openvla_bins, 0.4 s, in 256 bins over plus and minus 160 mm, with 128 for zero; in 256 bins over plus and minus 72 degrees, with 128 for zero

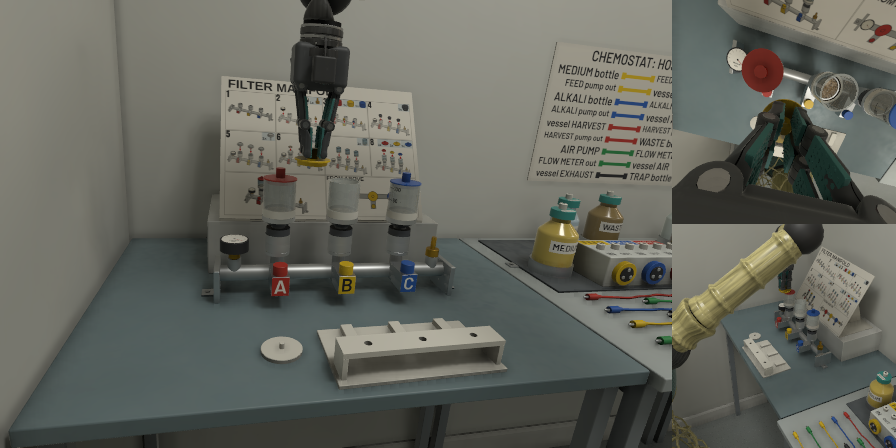R -36 -125 679, -9 95 29, 97 2 23, 11. Camera 362, 8 -95 -29

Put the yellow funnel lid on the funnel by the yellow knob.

169 124 170 128 128 128 19
